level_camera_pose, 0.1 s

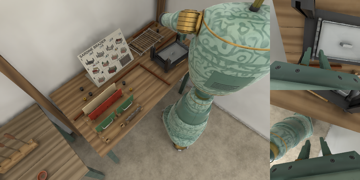R 506 973 874, -1 100 0, 24 0 97, 31. L 385 997 1121, 0 100 0, -83 1 -56, 25. Base. Camera 1912, -3 85 52, 100 4 0
R626743468499600500524500597031 L596749530500600500417501444025 B500500500

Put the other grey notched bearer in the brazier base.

R626743468499600500524501597031 L595744532501600500405501469025
